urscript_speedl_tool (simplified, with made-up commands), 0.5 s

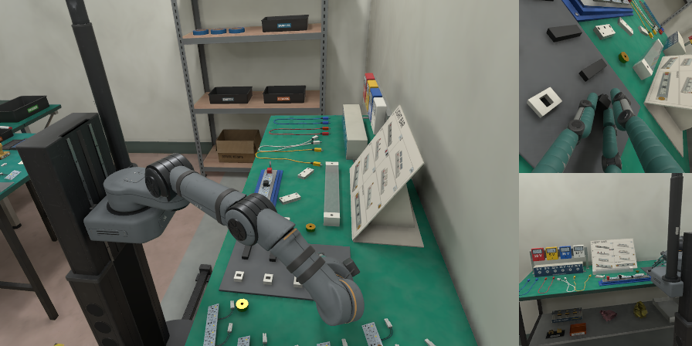R 120 703 710, 2 51 86, 1 -86 51, 26. Base. Camera 734, -3 50 87, 100 7 0

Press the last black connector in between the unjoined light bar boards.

speedl(in_tool([0.038, 0.093, 0.034, 0.25, 0.12, 0.51]), a=5)
rq_move(210)
set_base([0.000, 0.000, 0.000])
